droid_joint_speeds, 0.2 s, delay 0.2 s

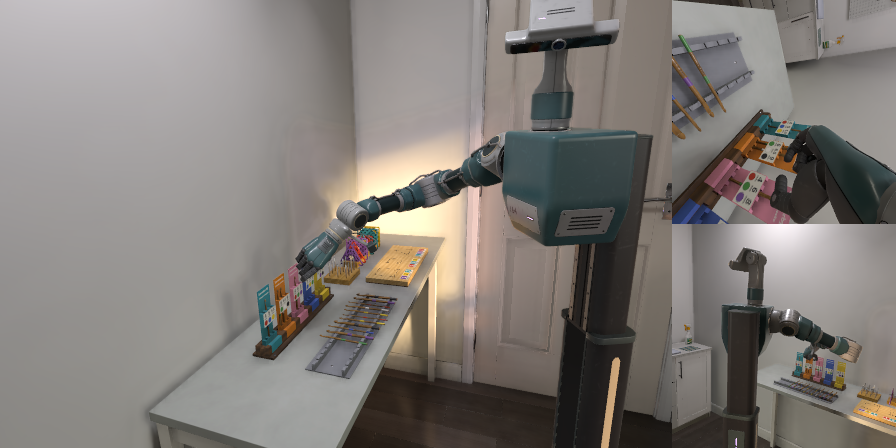R joints 35 63 -48 106 48 -42 -37, 586 -273 169, 55 -37 -74, 44 89 -11, 9, tips 17 29 107, 18 65 108, 6 43 74, -10 40 65, -21 39 59. Torso joints 792. Base. Camera 523 851 625, -3 -96 -26, -100 4 -5

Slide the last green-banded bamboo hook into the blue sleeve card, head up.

[0.15, -0.58, -0.20, -0.60, 0.30, -0.72, 0.28, 0.90, 0.000, 0.000, 0.000, 0.000, 0.000, 0.000, 0.000, 0.000, 0.000, 0.000, 0.000, 0.000, 0.000, 0.000, 0.000, 0.000, 0.000, 0.000, 0.00]
